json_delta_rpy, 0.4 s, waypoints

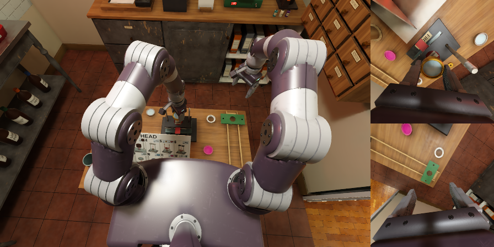R 523 -242 312, 0 1 -100, 79 61 0, 83. L 432 63 191, 0 0 -100, 80 60 0, 55. Base. Head 3 63. Camera 6 2 934, 45 2 -89, 5 -100 0

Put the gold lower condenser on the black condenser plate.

{"right": {"position": {"x": 0.8, "y": -0.6, "z": 0.6}, "rotation": {"roll": 0.0, "pitch": 0.1, "yaw": 0.0}}, "left": {"position": {"x": 0.0, "y": 0.0, "z": -30.0}, "rotation": {"roll": -0.1, "pitch": -0.4, "yaw": 0.8}, "grip": 0.47}, "base": {"forward": 0.8, "left": -0.1, "turn_left": 0.0}, "head": {"pan": -0.1, "tilt": -0.1}}
